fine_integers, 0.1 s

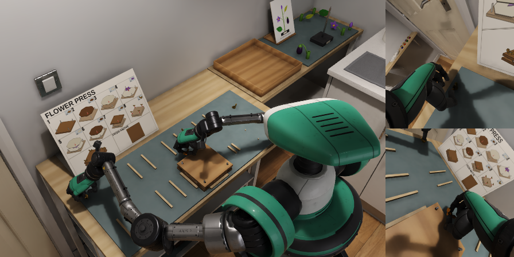R 514 32 65, 0 0 -100, 86 51 0, 2, tips 18 34 106, 18 58 108, 6 45 63, -10 42 56, -22 42 51. L 647 430 32, 0 0 -100, -48 -88 0, 14, tips 17 -26 106, 17 -68 108, 6 -43 75, -10 -41 66, -21 -39 60. Base. Camera -199 653 1173, 52 -48 -71, -68 -73 0
51366,3212,6529,-15574,-27241,20,230,1768,3411,10593,1840,5763,10763,632,4520,6298,-1033,4239,5608,-2204,4185,5070,64730,43005,3244,-30435,7737,45,1449,1721,-2610,10642,1727,-6769,10769,629,-4349,7460,-965,-4069,6625,-2140,-3909,5997,0,0,0

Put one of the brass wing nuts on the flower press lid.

51360,4377,6259,-15315,-27406,-110,0,1862,4257,10175,2036,4945,10309,634,4446,6370,-1007,4221,5626,-2140,4101,5123,64721,42976,3259,-30435,7741,42,1473,1753,-2611,10623,1723,-6789,10780,599,-4344,7429,-968,-4083,6620,-2112,-3903,5941,-4,-1,2
